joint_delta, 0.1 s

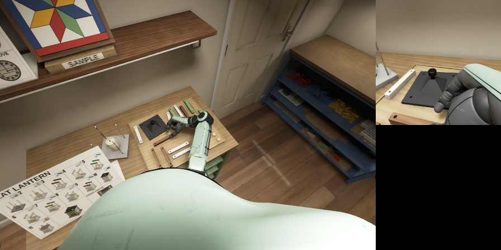R joints 31 20 69 52 -85 -33, 600 -78 67, -15 63 -77, 97 23 0, 12, tips 19 35 149, 21 78 150, 8 53 90, -13 49 80. Torso joints 781. Base. Camera 98 -23 898, 52 -18 -83, -33 -95 0

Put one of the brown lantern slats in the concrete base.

R498501493498506495501t500500500i500500500m500500500r500500500 B500500500
